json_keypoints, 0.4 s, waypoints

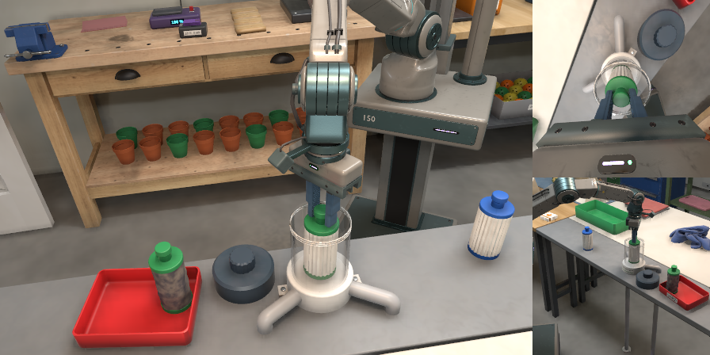R 700 3 182, 0 -2 -100, -33 -94 2, 27. Camera 1222 202 650, -71 -41 -57, -46 89 -6
{"arm": {"points": [700.0, 5.4, 302.2, 707.6, 25.3, 181.8, 692.0, -19.0, 182.6]}}

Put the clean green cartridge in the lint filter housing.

{"arm": {"points": [700.2, 5.0, 290.3, 705.9, 20.5, 170.0, 693.6, -14.4, 170.6]}}
